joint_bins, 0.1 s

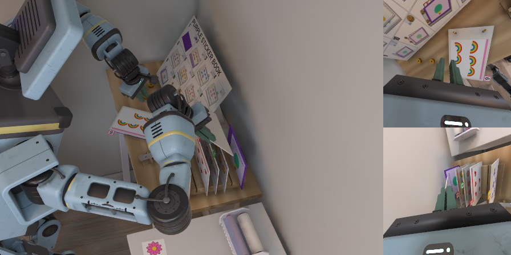R joints 119 55 -82 121 59 -100 -9, 534 -305 1088, 57 -30 -77, -73 25 -64, 2. L joints 124 24 -110 104 -105 73 16, 532 96 929, 33 6 -94, -86 -38 -33, 13. Torso joints 432. Base. Camera -68 -1040 2154, 40 55 -73, 83 -55 4

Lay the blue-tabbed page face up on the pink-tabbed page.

133 123 133 129 141 133 138 1 128 128 128 128 128 128 128 31 128 128 128 128
